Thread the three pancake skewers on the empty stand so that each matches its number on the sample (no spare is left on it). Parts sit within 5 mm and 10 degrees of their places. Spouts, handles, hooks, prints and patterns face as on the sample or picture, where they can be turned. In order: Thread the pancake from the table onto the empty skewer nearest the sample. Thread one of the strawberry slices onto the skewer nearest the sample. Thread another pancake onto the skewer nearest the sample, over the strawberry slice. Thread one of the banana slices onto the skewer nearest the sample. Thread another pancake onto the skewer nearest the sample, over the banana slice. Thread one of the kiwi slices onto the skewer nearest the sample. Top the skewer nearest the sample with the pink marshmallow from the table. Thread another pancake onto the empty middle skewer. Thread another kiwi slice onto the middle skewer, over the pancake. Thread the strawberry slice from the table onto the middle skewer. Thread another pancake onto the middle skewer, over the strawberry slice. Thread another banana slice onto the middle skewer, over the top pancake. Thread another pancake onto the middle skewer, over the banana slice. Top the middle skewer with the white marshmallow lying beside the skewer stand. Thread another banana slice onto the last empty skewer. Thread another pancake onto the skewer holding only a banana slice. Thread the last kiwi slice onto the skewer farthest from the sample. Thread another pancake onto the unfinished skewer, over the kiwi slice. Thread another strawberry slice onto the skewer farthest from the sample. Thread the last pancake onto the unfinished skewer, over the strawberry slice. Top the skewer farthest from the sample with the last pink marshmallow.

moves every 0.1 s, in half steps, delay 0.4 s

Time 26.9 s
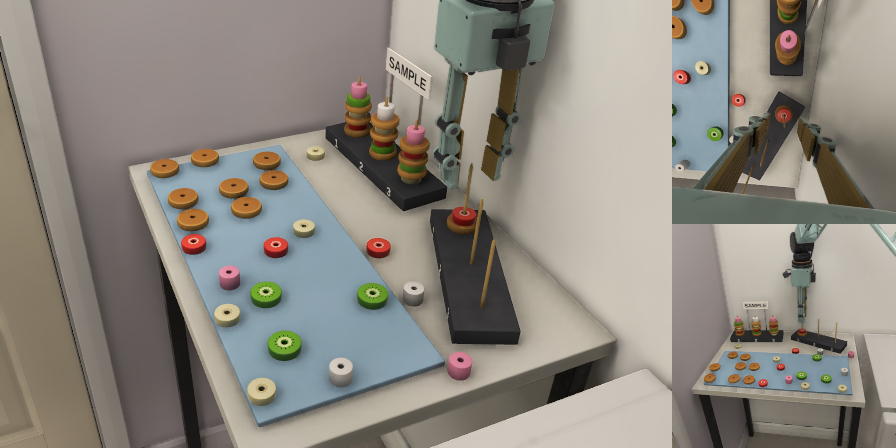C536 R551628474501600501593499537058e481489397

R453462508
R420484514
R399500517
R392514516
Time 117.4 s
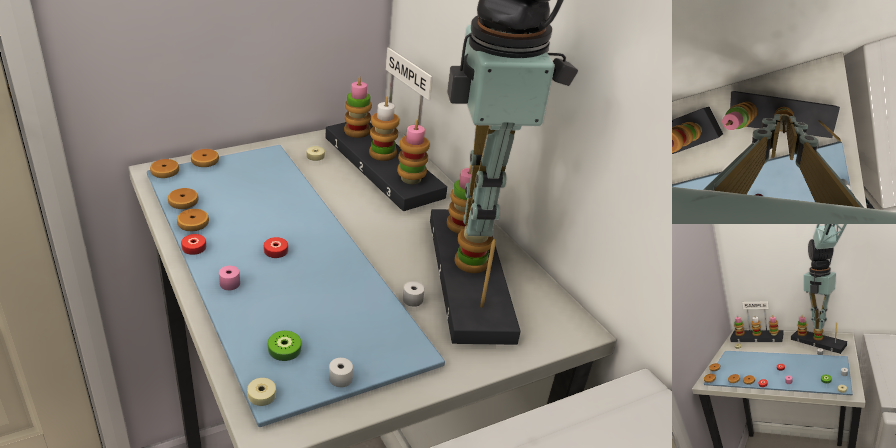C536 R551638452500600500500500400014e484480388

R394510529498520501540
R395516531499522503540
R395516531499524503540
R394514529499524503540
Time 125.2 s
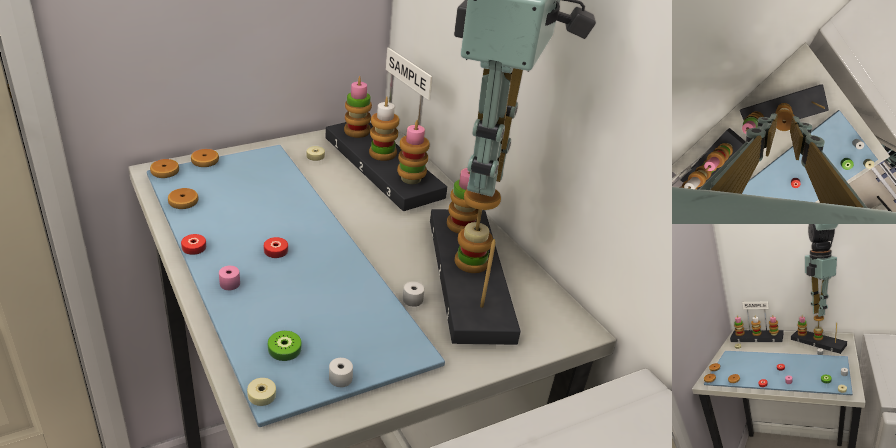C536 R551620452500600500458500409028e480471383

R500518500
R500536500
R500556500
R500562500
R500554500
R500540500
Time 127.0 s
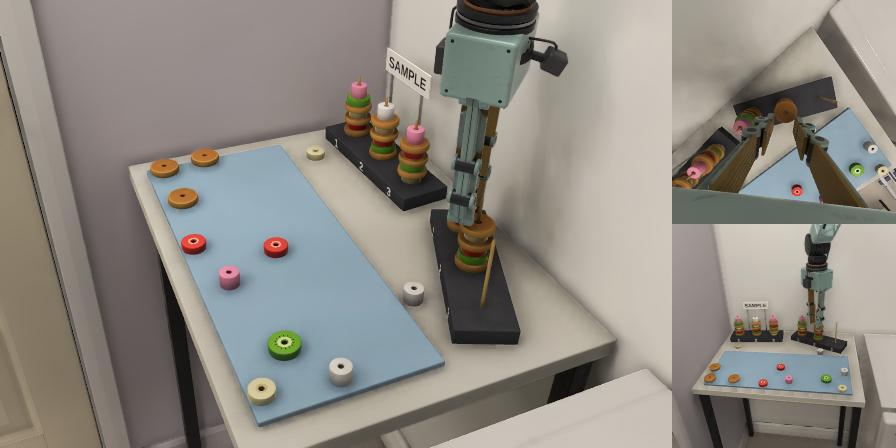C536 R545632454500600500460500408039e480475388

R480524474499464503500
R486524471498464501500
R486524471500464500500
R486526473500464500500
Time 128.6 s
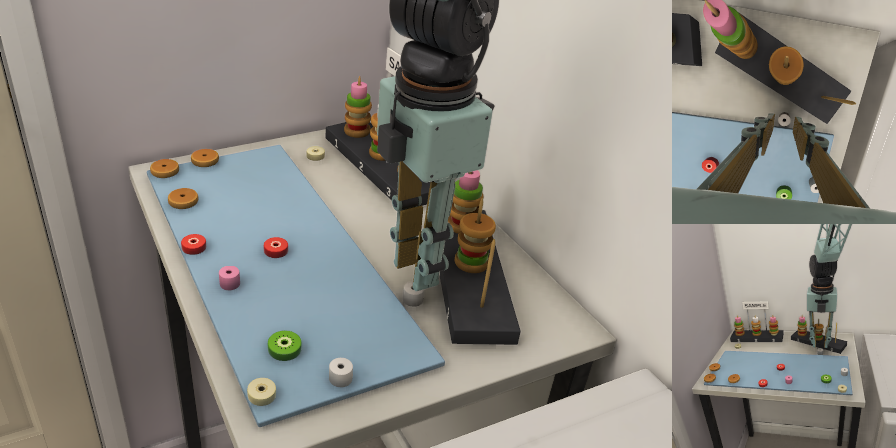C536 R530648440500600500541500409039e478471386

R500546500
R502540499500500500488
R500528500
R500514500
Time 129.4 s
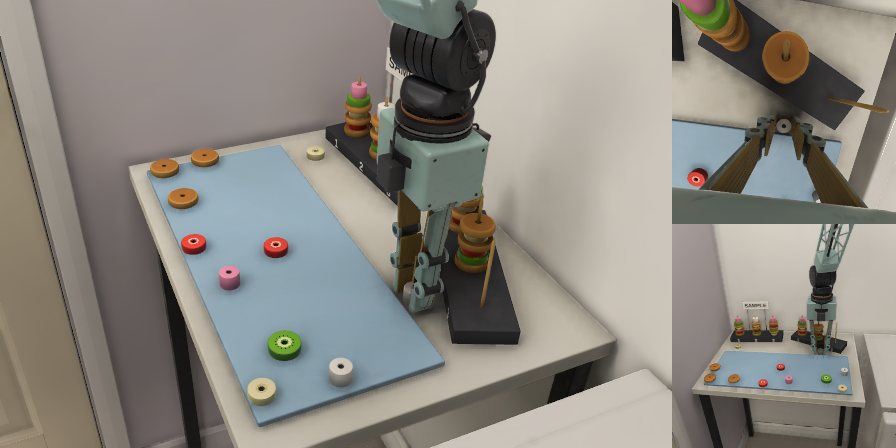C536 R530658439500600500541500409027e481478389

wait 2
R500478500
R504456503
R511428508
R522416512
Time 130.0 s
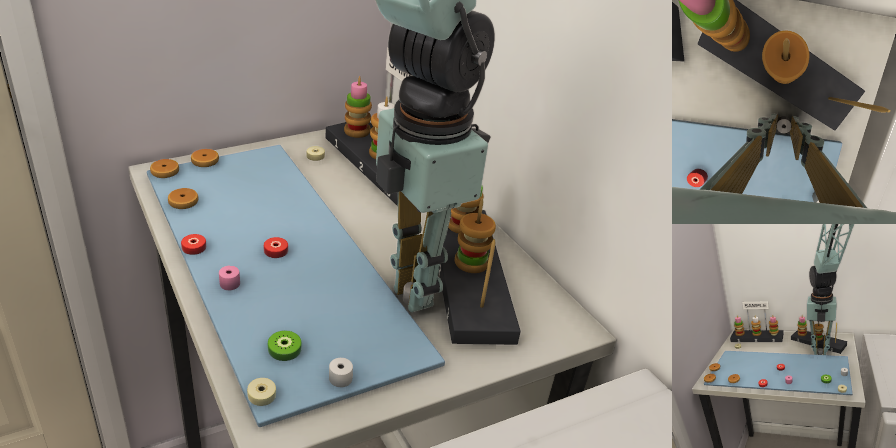C536 R530658439500600500541500409027e481478389

R531406518
R537408520
R543414528
R548422529
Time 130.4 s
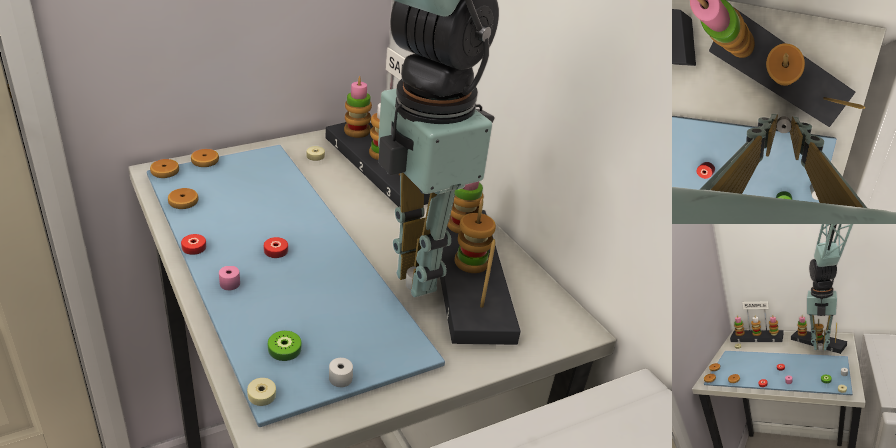C536 R531650440500600500541500409027e479473387

R556446535
R558470536
R546492528
R530502519
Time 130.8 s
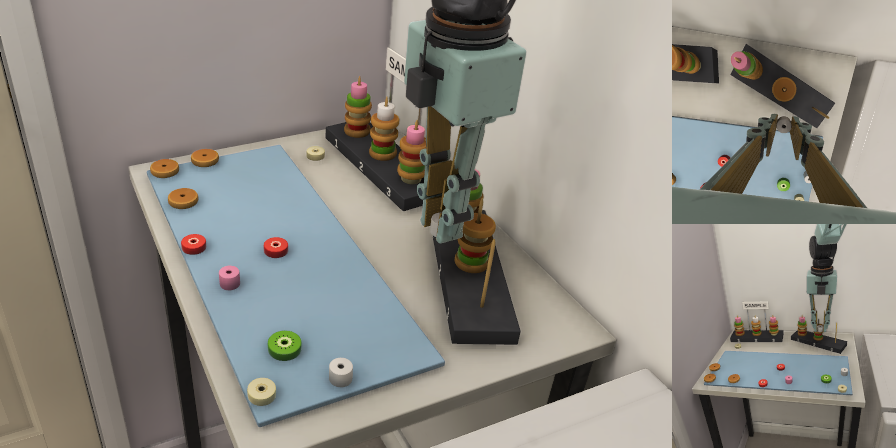C536 R538630444500600500541500409027e476466382

R513502509
hold
R500502500
hold
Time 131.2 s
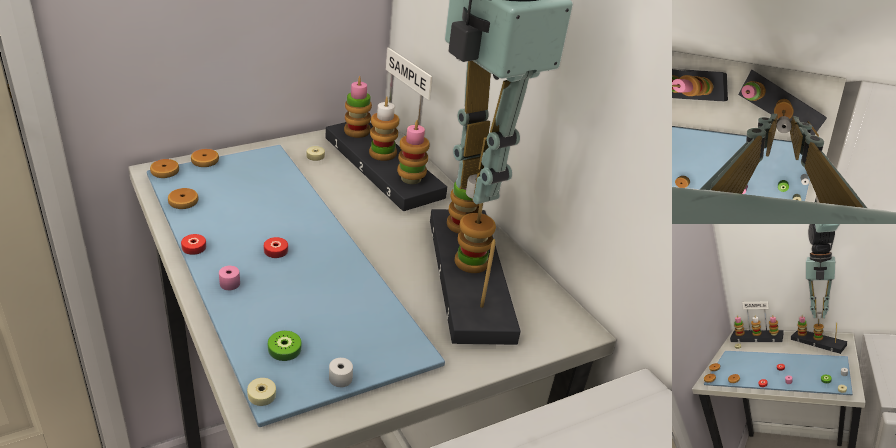C536 R549622451499600499541500409027e480471383

hold
hold
hold
hold
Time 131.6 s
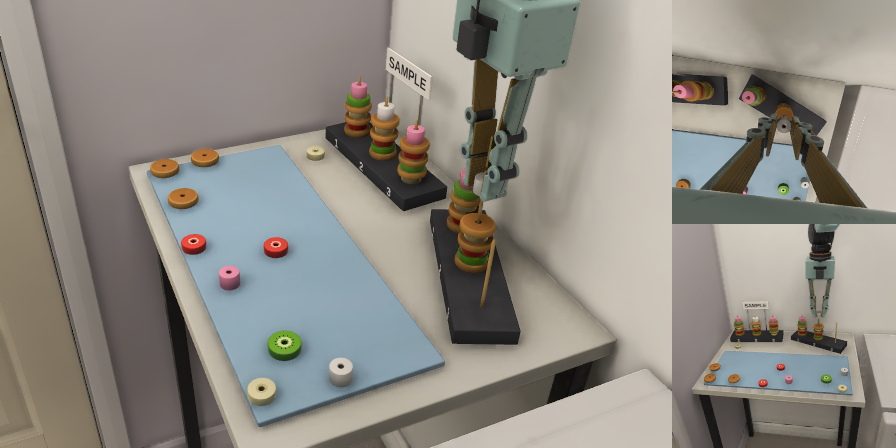C536 R551622452500600500541500409027e481472384

R500510500
R500520500
R500524500
R500518500500500500508
R500510500
hold
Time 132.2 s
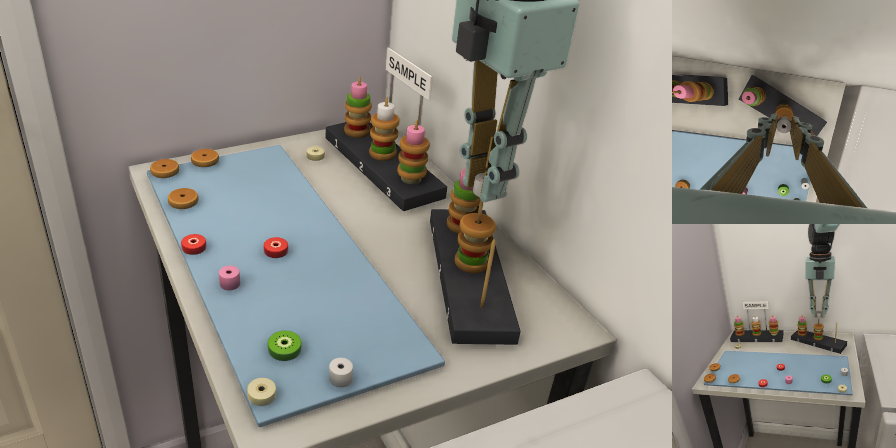C536 R551622452500600500541500409027e481472384

hold
R500492500
R500468500
R500444500500500500479
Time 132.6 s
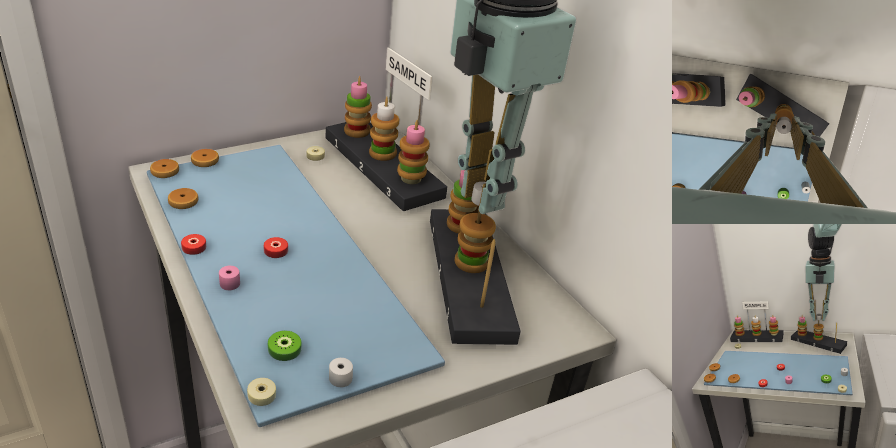C536 R551627452500600500541500409035e482474385

R500448500
R500476500
R500496500
hold
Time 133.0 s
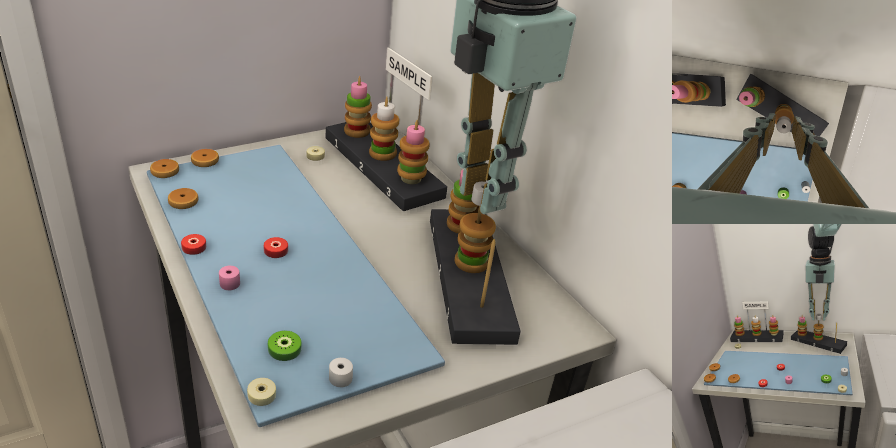C536 R551625452500600500541500409035e481473384

hold
hold
hold
hold
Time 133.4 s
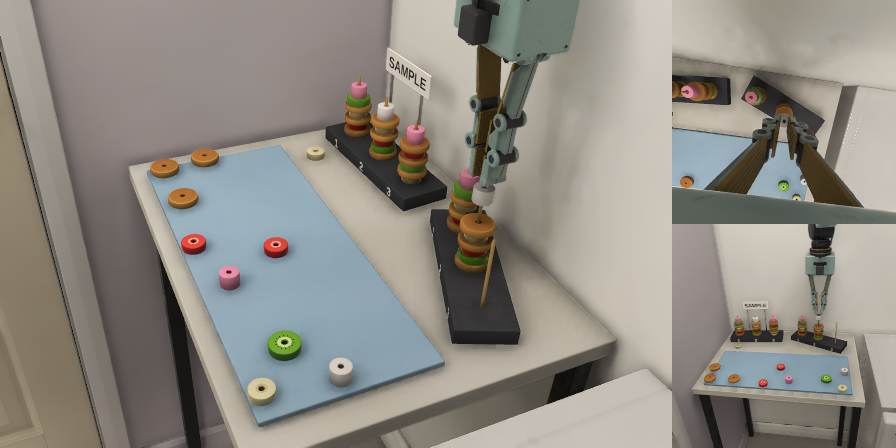C536 R551617452500600500541500409014e479470383

R500516500
R500532500
R500546500
R500550500
R500544500
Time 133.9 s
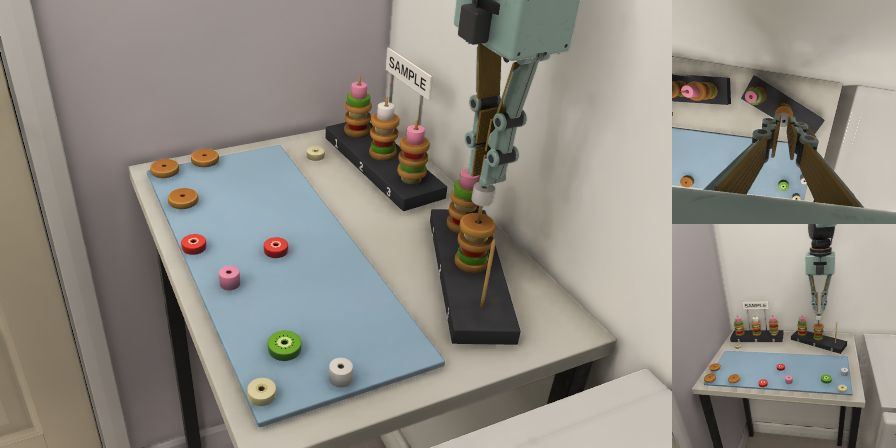C536 R551617452500600500541500409014e479470383

R500534500
R500516500
hold
hold
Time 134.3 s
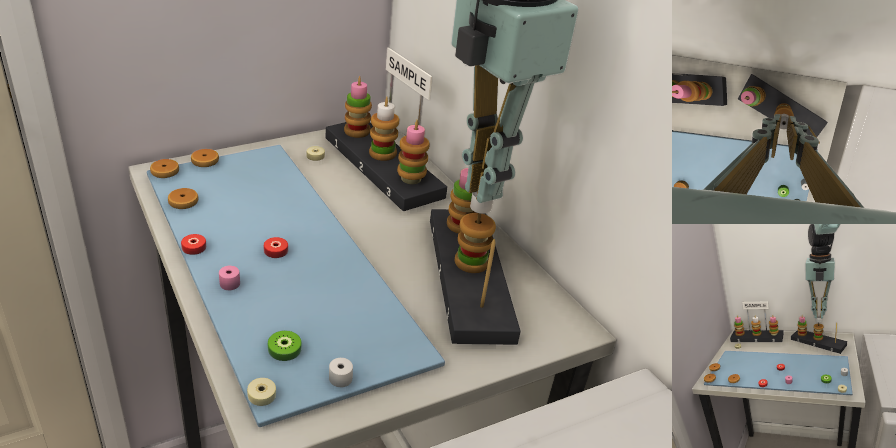C536 R551625452500600500541500409014e481474385

hold
R483492493
R461482481
R439484464500502500500
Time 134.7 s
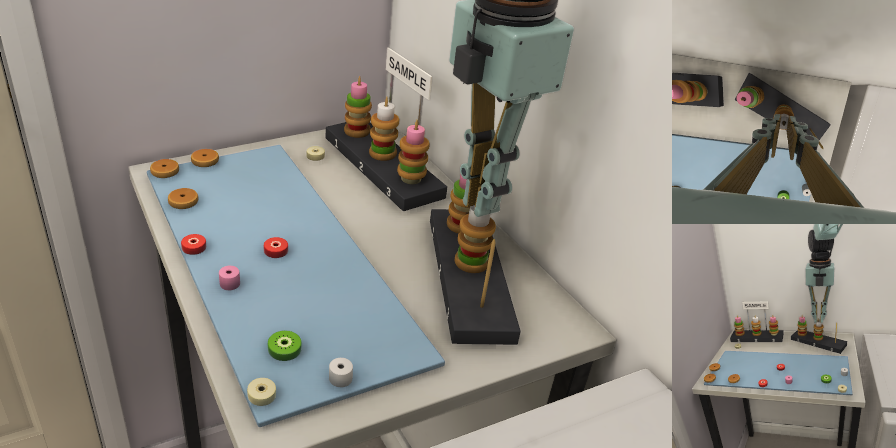C536 R551629452500600500541500409014e482476386

R426500450500506500530
R420518439500512500500
R418524431499516503500
R421526428499518503500
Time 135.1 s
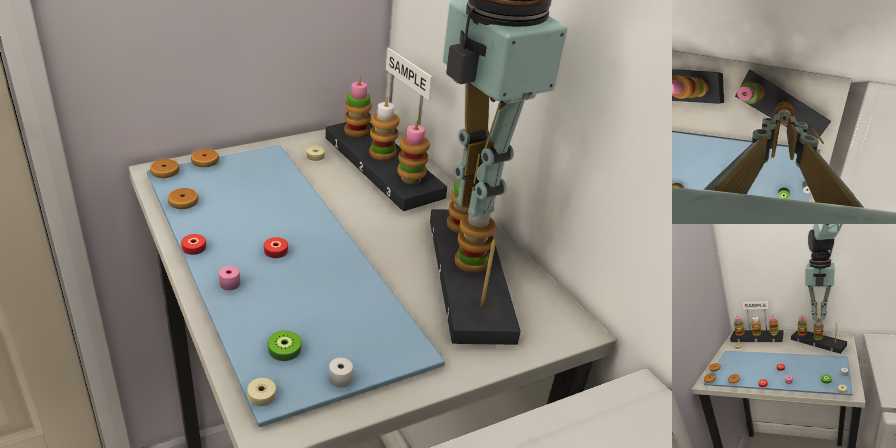C536 R547628450500600500541500409014e480472384

R422528430497518504500
R420528431497516504500
R421528428497516504500
R421528428497518504500
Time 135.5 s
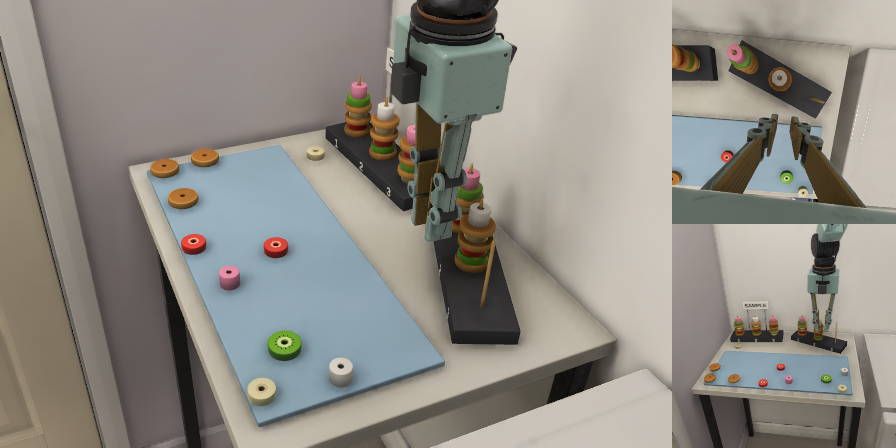C536 R531630438501600501534501406033e472460379

R422528430497518504500
R419530429497518504500
R422530430497518504500
R422528430496516502500
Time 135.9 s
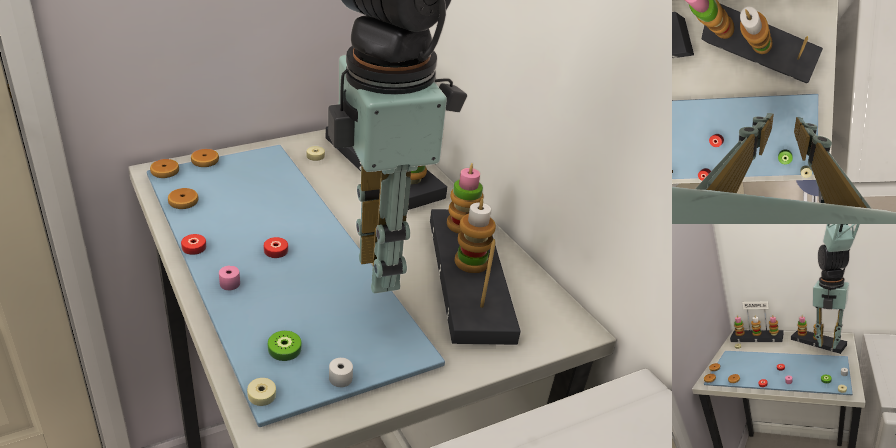C536 R514636423501600502521501402044e468453375

R426528434496514502500
R436522445497510504500
R452516459497506504500
R473510478
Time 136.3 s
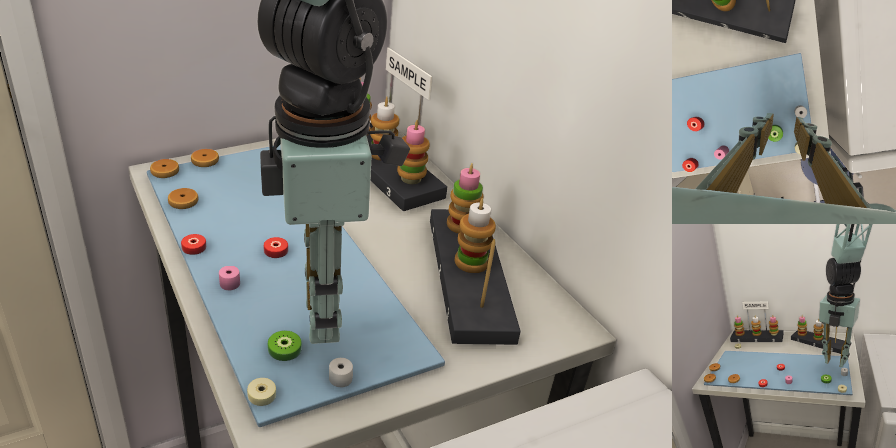C536 R497642408501600502508502400044e464449373

R488506490
hold
hold
hold
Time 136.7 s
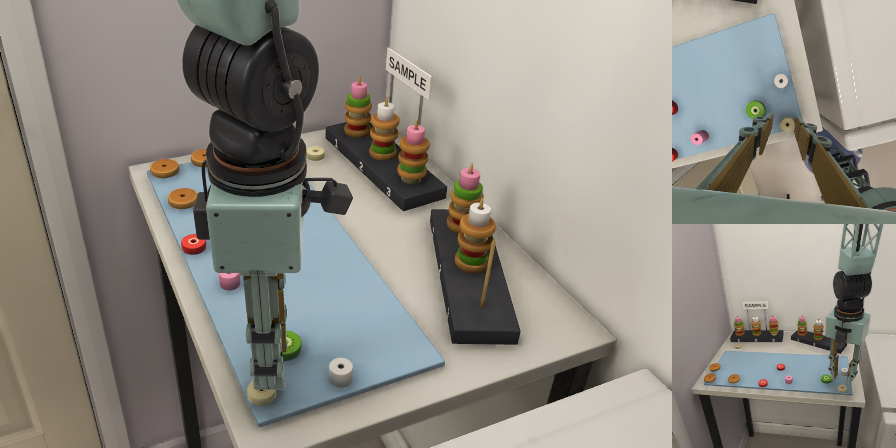C536 R484647396501600502500502400044e463448373

R501514502
R501528502
R501536502
R500532500500500500487
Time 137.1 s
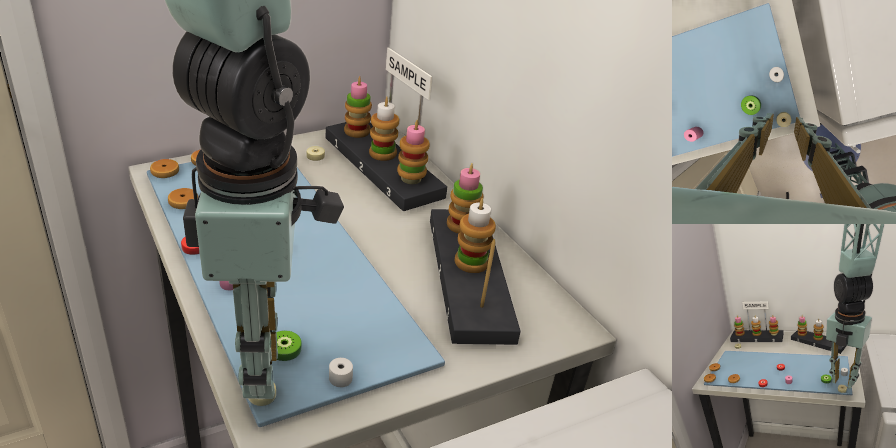C536 R482648394501600501500501400044e463449374

R499520498
R500508500
hold
hold
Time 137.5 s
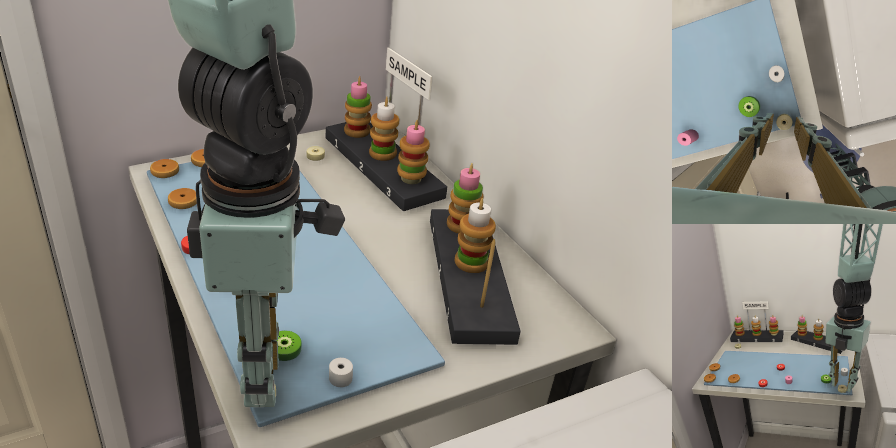C536 R483653395500600500500500400044e465453377

hold
hold
hold
R503478501
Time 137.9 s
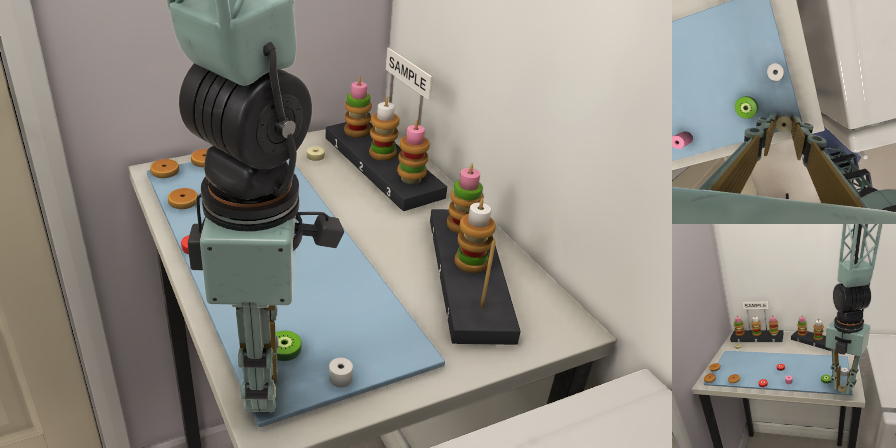C536 R482655395500600500500500400032e467455378

R509456504
R533440517
R561442532
R582450542
R590456544
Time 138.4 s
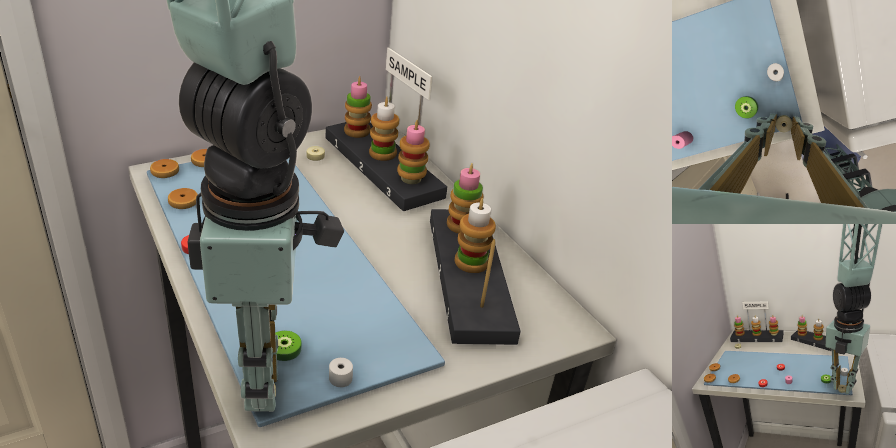C536 R483654395500600500500500400031e466454377

R596460548
R593460547
R593462547
R593462547
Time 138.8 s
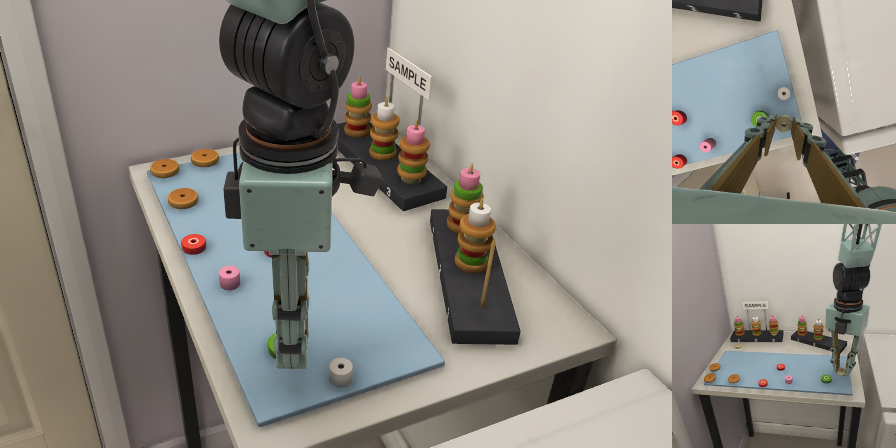C536 R493642400500600500500500400031e464447371

R591462548
R593462547
R593464547
R593470547
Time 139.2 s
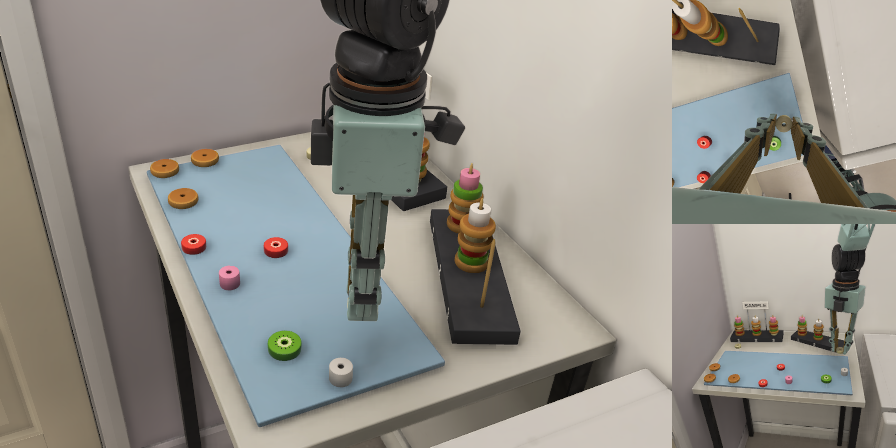C536 R513633410499600500500500400031e468449368

R588480545
R581490540
R560500530
R537504520
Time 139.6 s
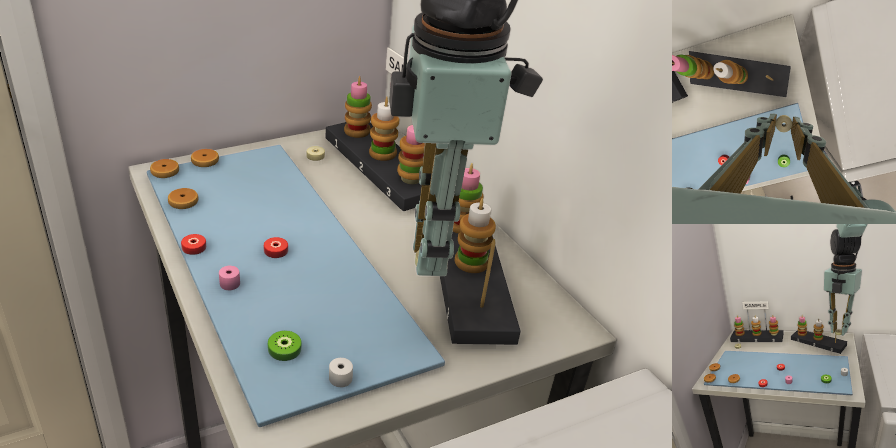C536 R533625420499600499500499400031e474453369

R516502510
hold
R500500500
hold
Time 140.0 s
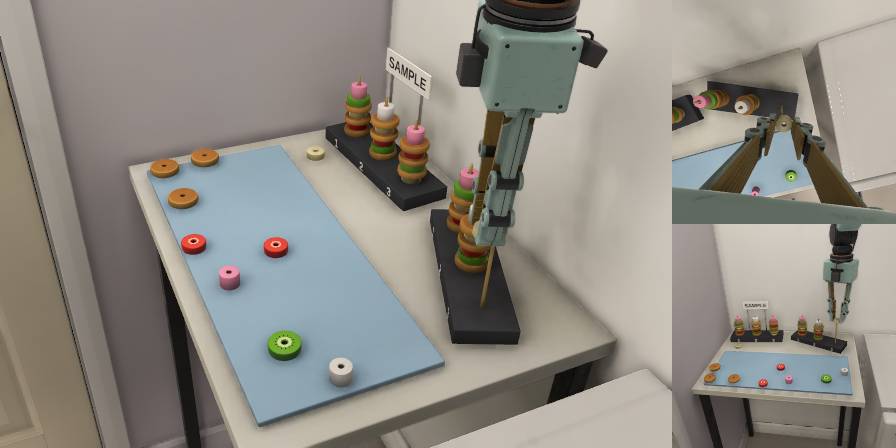C536 R549622428498600499500499400031e481461371

R499502498
R499510498
R499520498
R500524500
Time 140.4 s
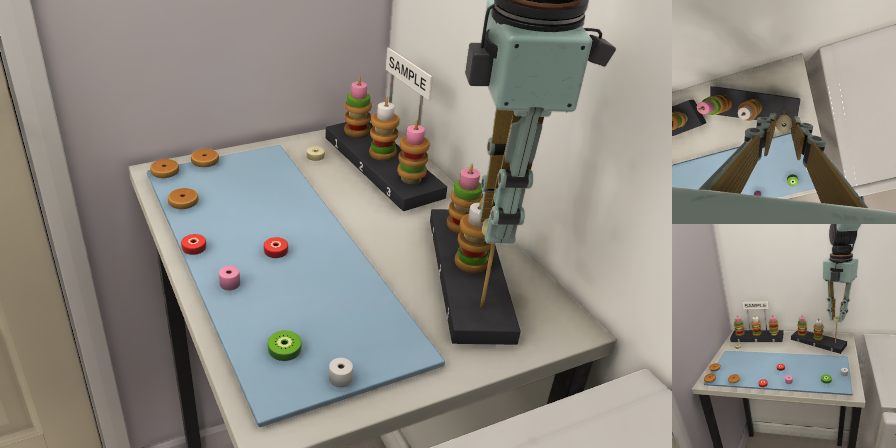C536 R551622430500600500500500400031e481462372

R500520500500500500508
hold
hold
hold
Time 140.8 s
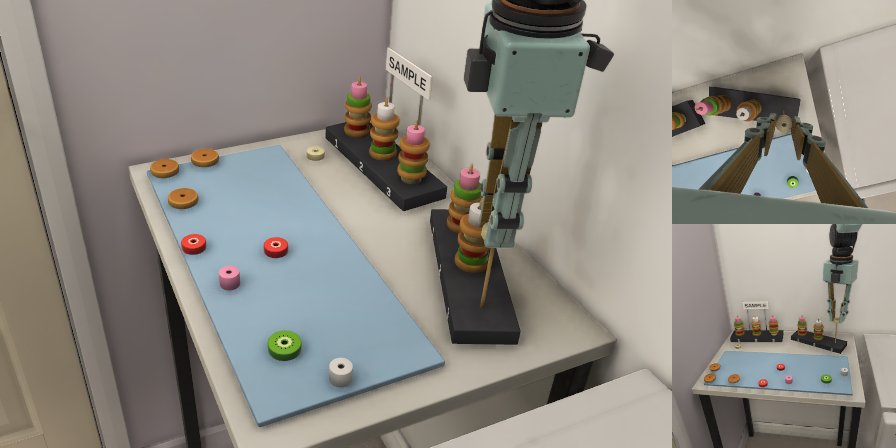C536 R551624429500600500500500400031e482463372

R500496500
R500480500
R498460501500500500475
R501462502
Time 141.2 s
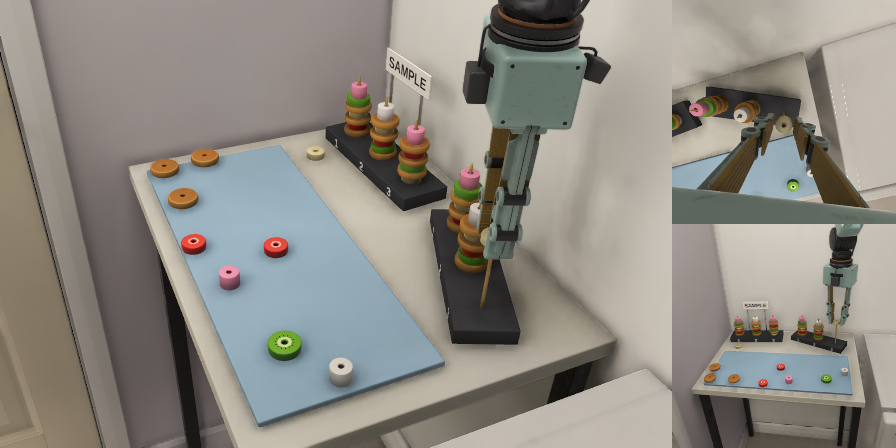C536 R551627430500600500500500400040e483464373

R501480502
hold
hold
hold
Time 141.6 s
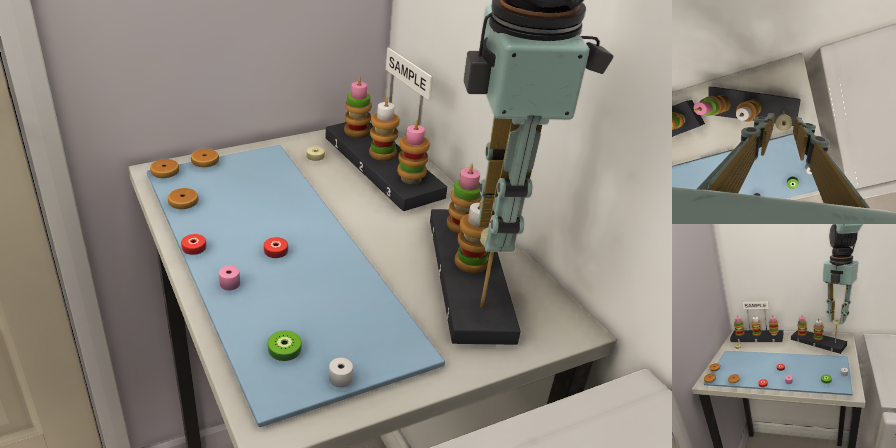C536 R551622429500600500500500400040e481462371

hold
hold
hold
R500520500
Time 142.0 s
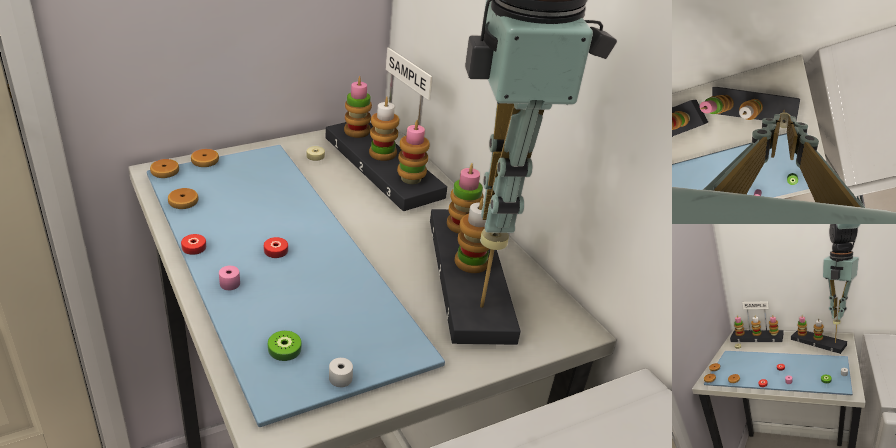C536 R551620430500600500500500400015e481461371

R500542500
R500574500
R500594500
R500606500
R500600500
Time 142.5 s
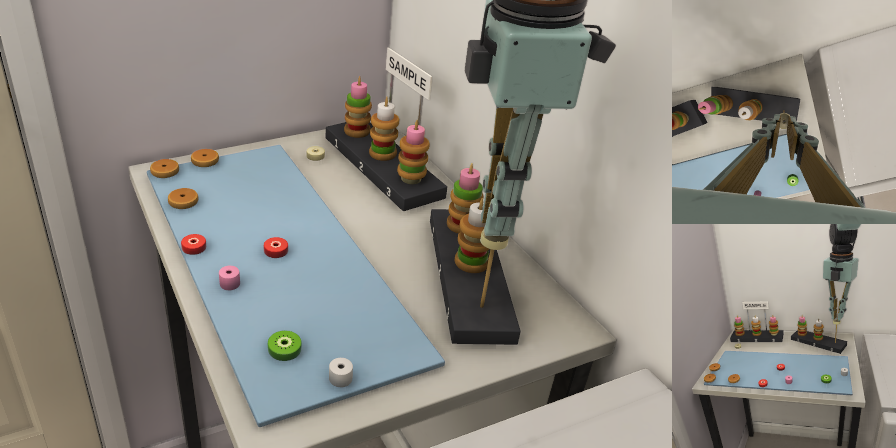C536 R551622430500600500500500400015e481461371

R500574500
R500550500
R500524500
hold
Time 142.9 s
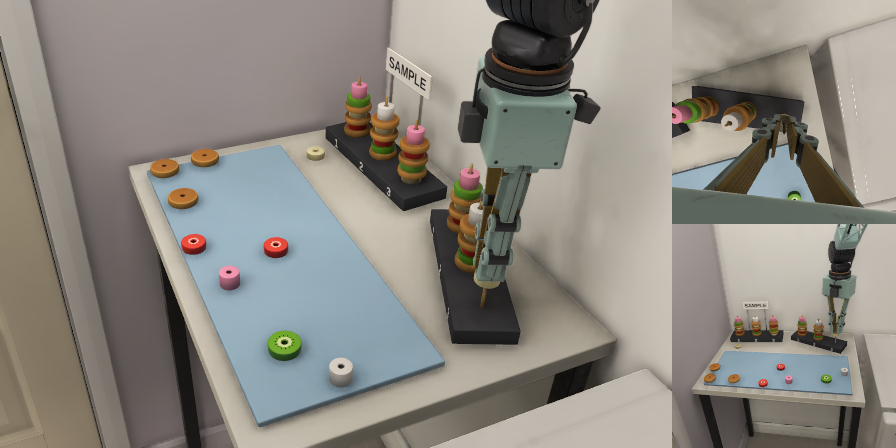C536 R551641430499600500500500400015e487471376

hold
hold
R482490500
R459480503
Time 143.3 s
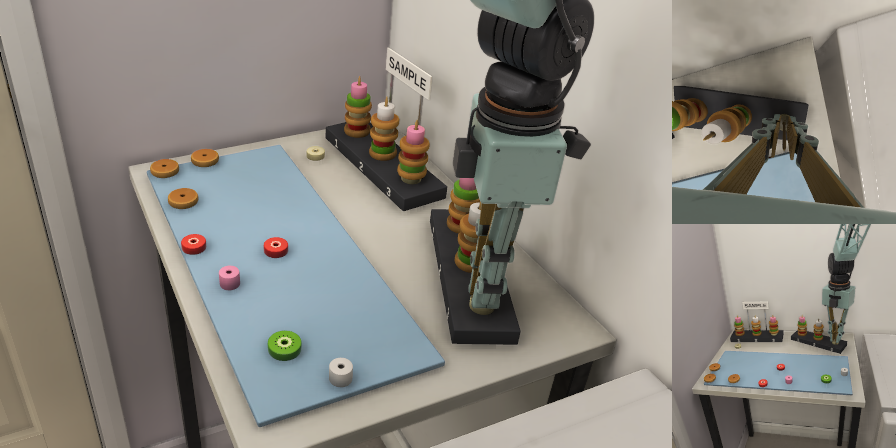C536 R551650430500600500500500400015e490478379

R433478514
R416488529500500500540
R409496546498502501540
R406500554498502501540
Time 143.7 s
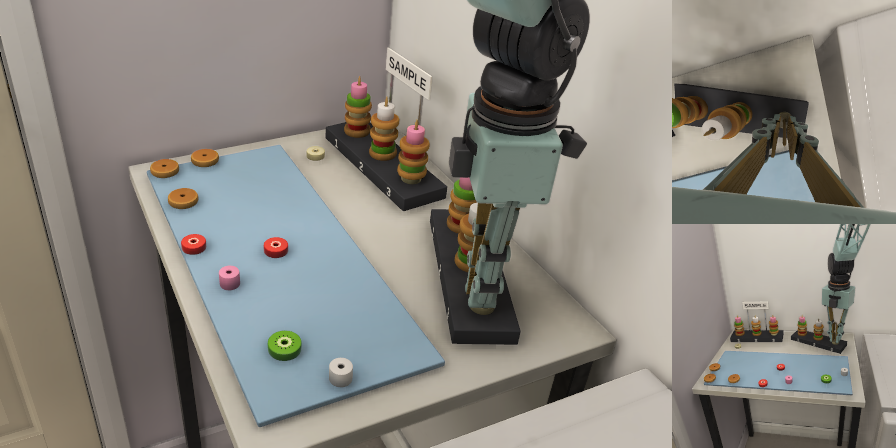C536 R549649430500600500500500400015e489477379

R408502558499502503539
R409502559499502503500
R409500559
R406502558501502502500
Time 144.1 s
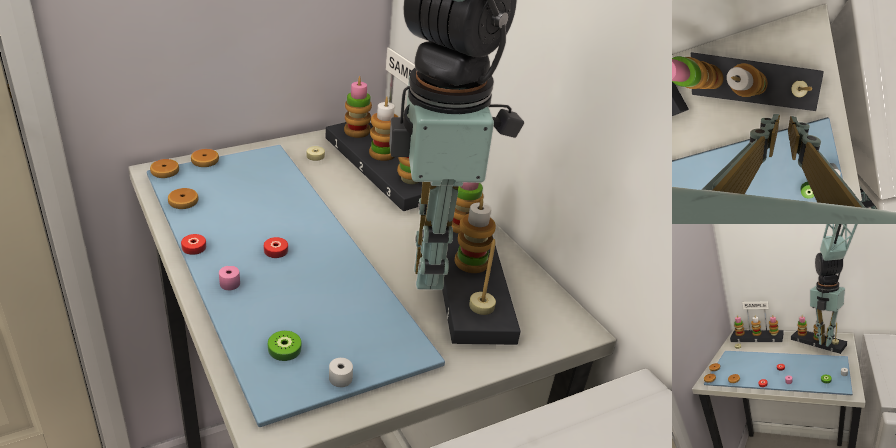C536 R531646437501600500499500400026e479470383

R408502558
R409502559502502504500
R409502559
R408502558501502502500
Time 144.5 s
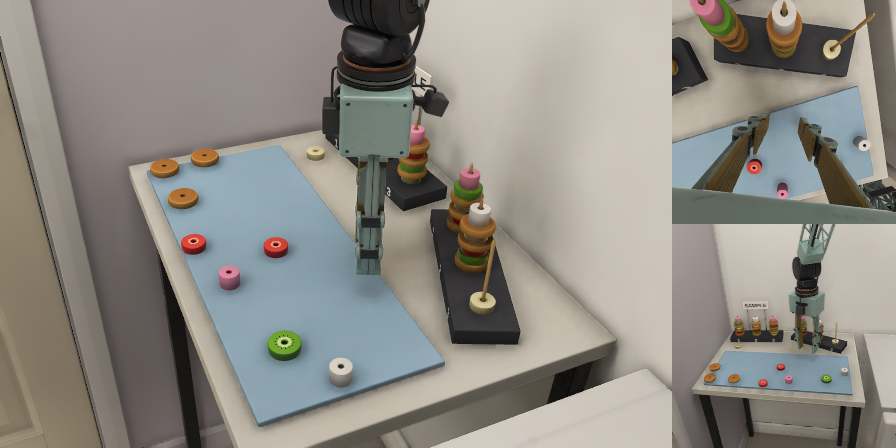C536 R512647449501600499498499400059e468468392

R409502559501502502500
R407502560
R409502559502502504500
R408502558
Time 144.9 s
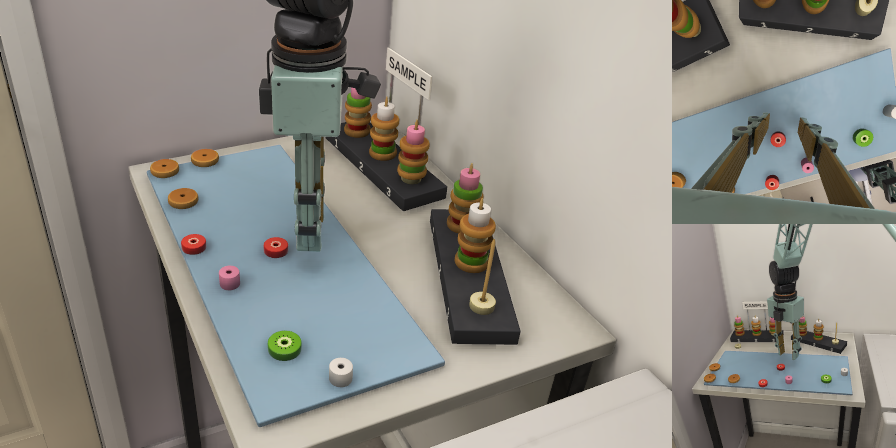C536 R495647460501600500496500400059e455468401

R409502559501504502500
R409502559
R411500558
R413500555
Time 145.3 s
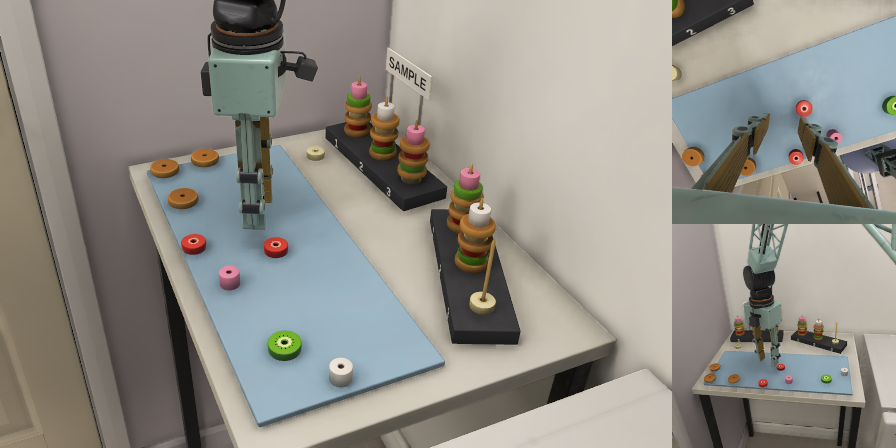C536 R475647473501600499495499400059e442469409

R426502544504502503500
R447502533
R471502519
R487500509
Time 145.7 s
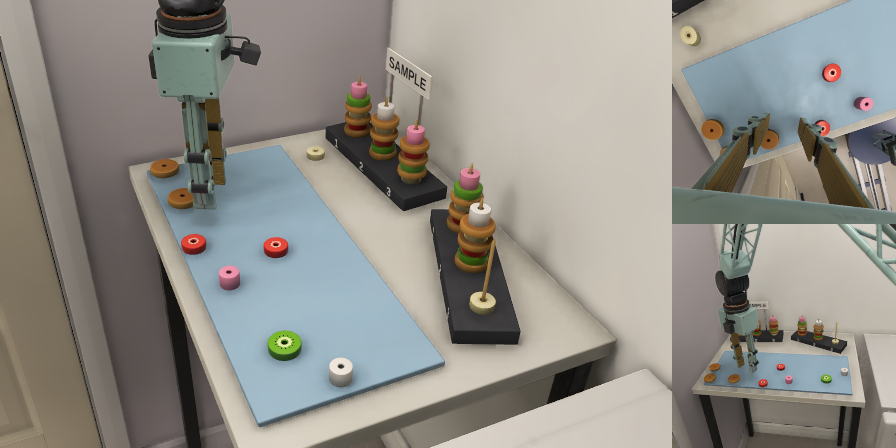C536 R453647487501600499493499400059e430471416

hold
hold
hold
hold
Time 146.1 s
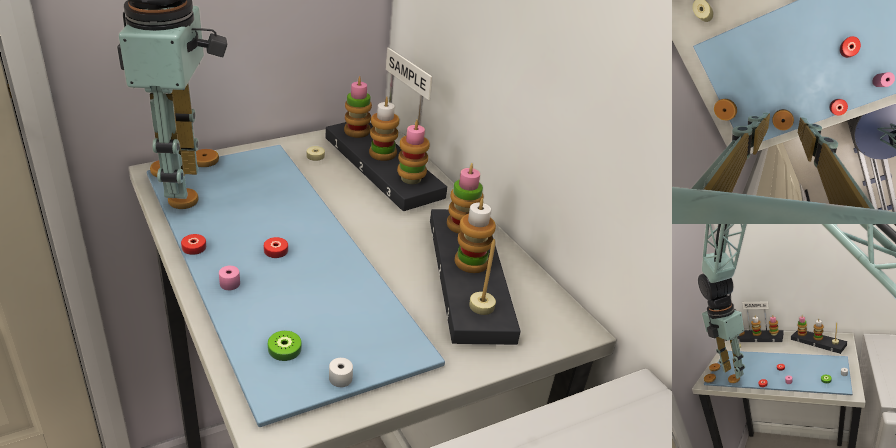C536 R443648493501600500492500400059e422473420

R500516500
R500530500
R500538500
R500530500500500500488
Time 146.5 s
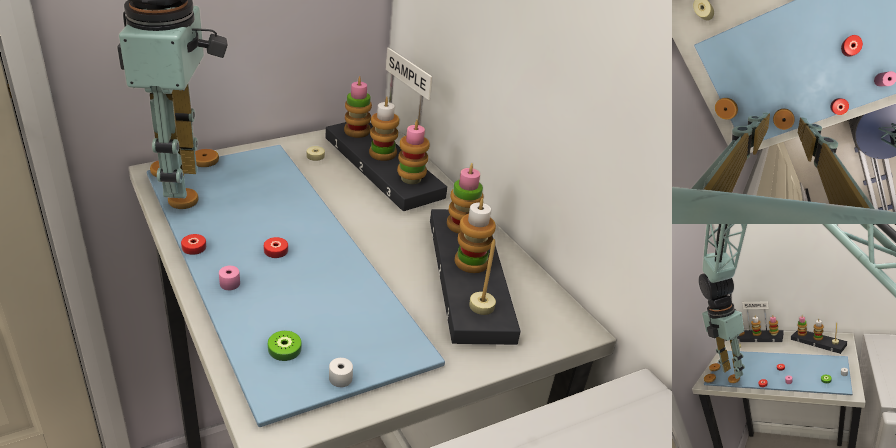C536 R443648493500600500492500400059e422473420

R500520500
hold
R500500500
hold
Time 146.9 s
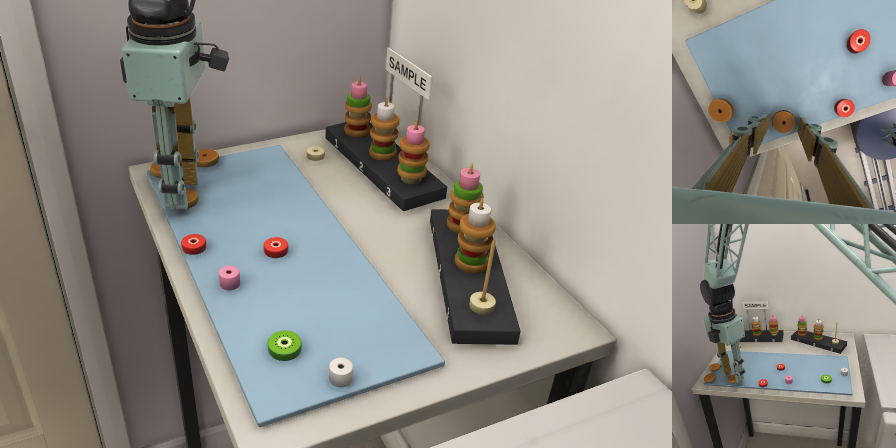C536 R443653493500600500492500400059e423476422

hold
hold
hold
hold
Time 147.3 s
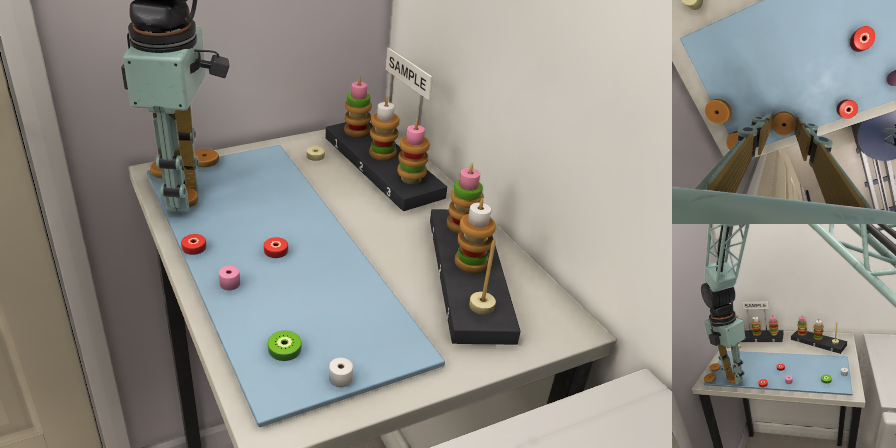C536 R443655493500600500492500400047e423478423

R502478499
R509458495
R535446480
R561454465
R581462452
R589468446
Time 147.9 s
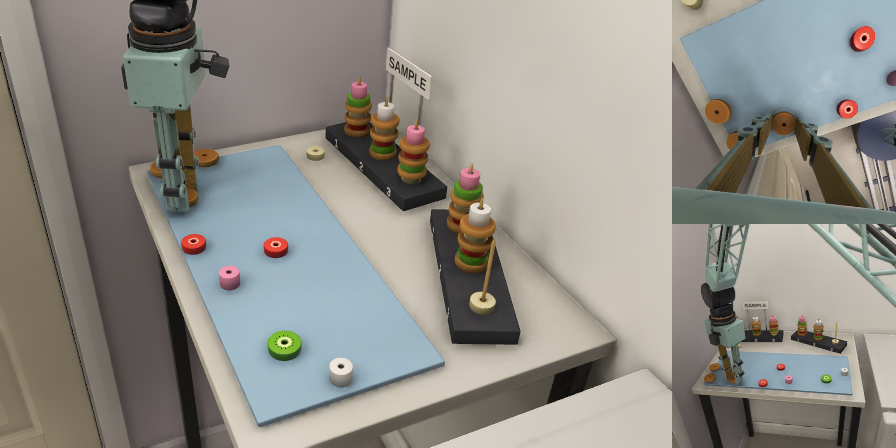C536 R443654493500600500492500400047e423477422

R594476446
R594478446
R594476446
R591474445
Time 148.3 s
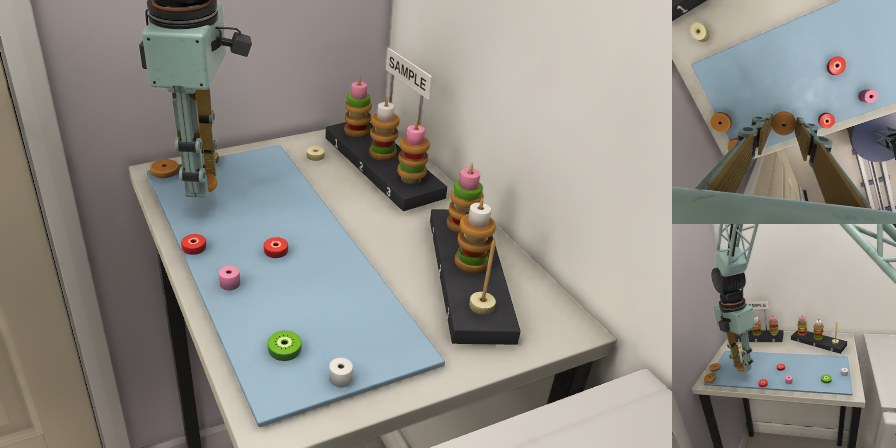C536 R455644486500600501492501400047e429469415

R591476445
R592478447
R592476447
R592476447
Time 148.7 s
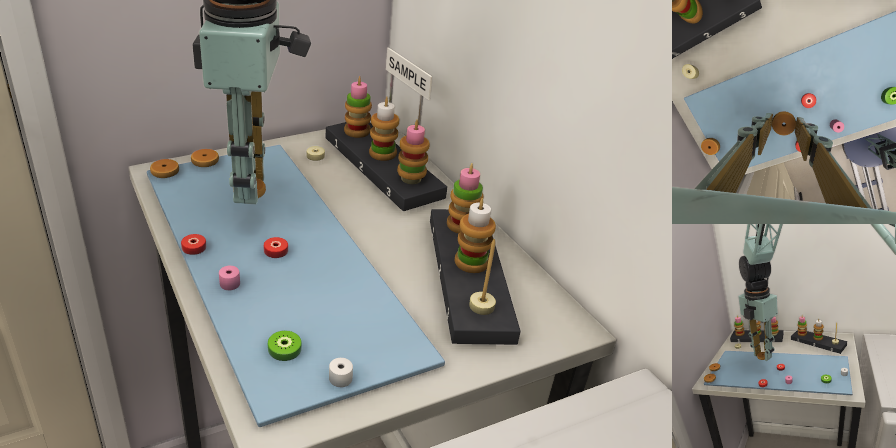C536 R472640476499600501492501400047e441464405

R593476444
R594478446
R594476446
R592476447
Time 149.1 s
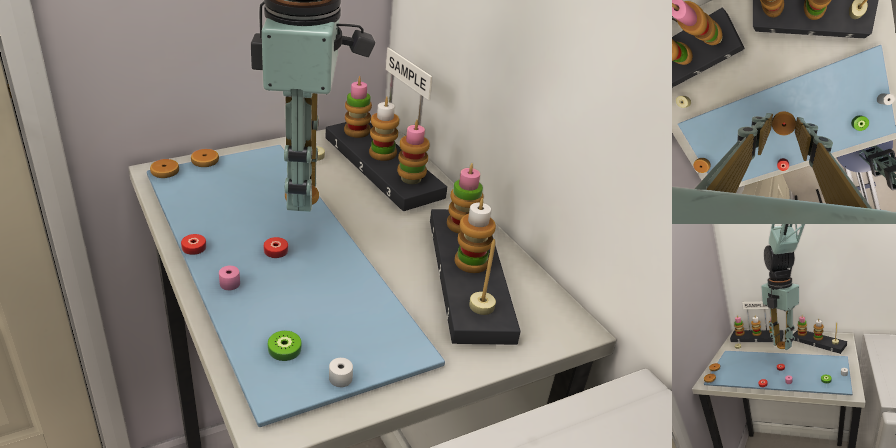C536 R494634463499600501492501400047e452461396

R591476445
R591476445
R594478446
R592482447
